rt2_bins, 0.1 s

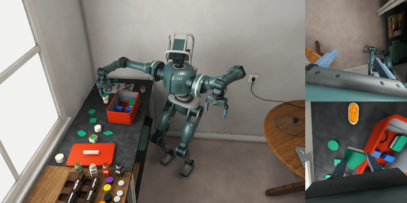R 407 -495 180, 0 -1 -100, -86 51 -1, 59. L 345 468 368, 0 0 -100, 0 -100 0, 110. Base. Camera 1560 914 1351, -64 -50 -58, -60 80 -2

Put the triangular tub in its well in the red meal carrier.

0 131 150 128 127 128 145 141 128 128 128 128 128 128 0 128 128 128
